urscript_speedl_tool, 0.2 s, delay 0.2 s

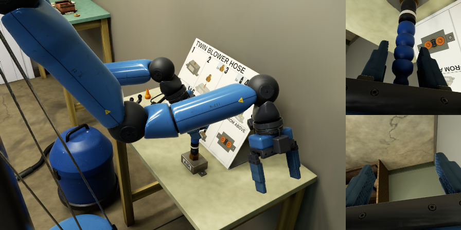R 249 595 594, 20 89 -41, 90 0 44, 94. L 74 633 846, 49 85 -20, 38 -1 93, 46. Camera 779, -1 56 83, 100 1 0

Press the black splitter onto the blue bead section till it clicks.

speedl(in_tool([-0.001, 0.000, 0.000, 0.00, 0.00, 0.00]), a=5) # right
rq_move(0) # right
speedl(in_tool([0.128, 0.028, -0.073, -0.07, 0.00, -0.11]), a=5) # left
rq_move(131) # left
